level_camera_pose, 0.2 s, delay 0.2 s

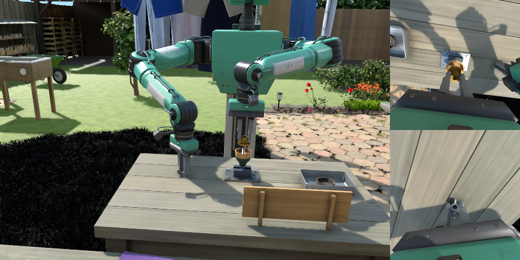R -32 492 1036, 1 100 0, -56 1 83, 20. L 167 360 1024, 0 100 1, -99 0 13, 21. Camera 508, 0 31 95, 100 -1 0
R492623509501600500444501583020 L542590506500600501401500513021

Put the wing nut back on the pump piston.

R492623509501600500444501583000 L542592506500600501401500513000
